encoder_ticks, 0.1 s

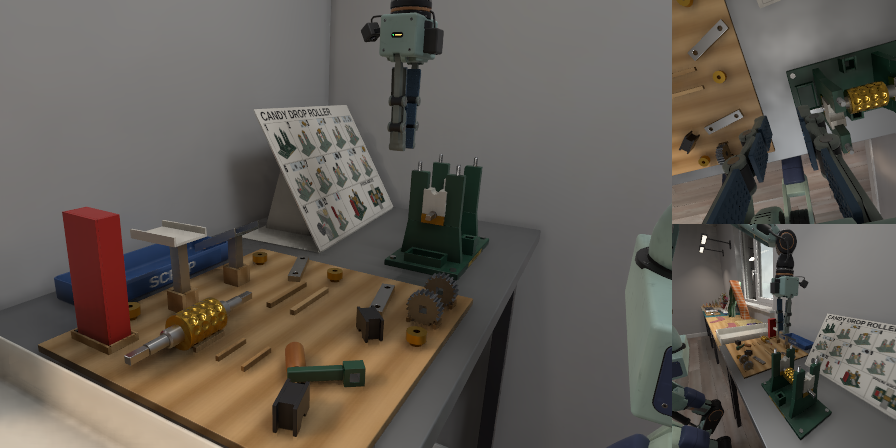R joints 13 17 -15 100 5 65 -30, 444 -202 236, -1 0 -100, -1 -100 0, 32. Torso joints 326. Base. Camera 150 548 312, 47 -84 -28, -87 -49 3
2200,2237,1875,3181,2102,2787,1711,32,326,0,0,2048

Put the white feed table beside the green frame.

2149,2257,1899,3168,2106,2783,1784,70,326,0,0,2048
